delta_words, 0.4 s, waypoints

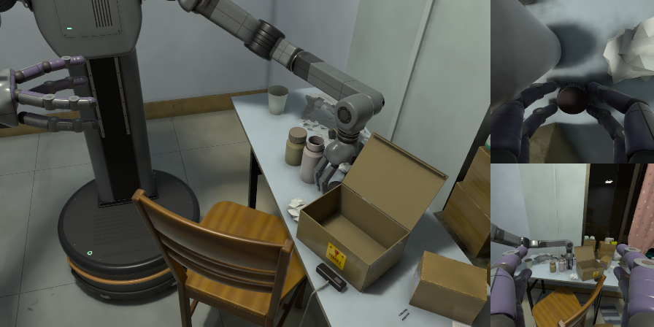R -292 466 743, 93 7 36, 37 -5 -93, 151, tips 22 -87 176, 22 87 176, -22 87 176, -22 -87 176. L 307 938 994, -1 100 -6, 96 3 28, 53, tips 22 36 176, 22 -36 176, -22 -36 176, -22 36 176. Camera 957, 2 65 76, 100 -3 0

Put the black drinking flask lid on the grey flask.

R right 0 L right 0 tipaway 0 close 14t500493500i500508500m500508500r500492500
